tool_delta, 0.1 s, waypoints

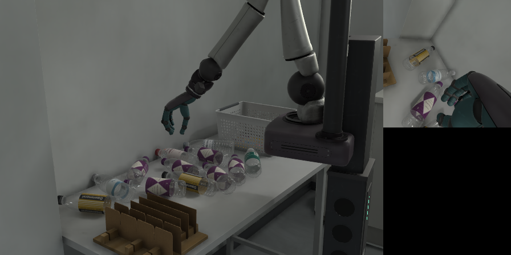R -60 451 1464, -1 100 1, -99 -2 10, 20, tips 15 29 125, 21 64 125, 4 64 125, -12 64 122, -28 67 109. Base. Camera 1453, -1 29 96, 100 2 0

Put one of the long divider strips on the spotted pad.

R558520503499501476499t500500500i500500500m500500500r500499500l500500500 B499500500
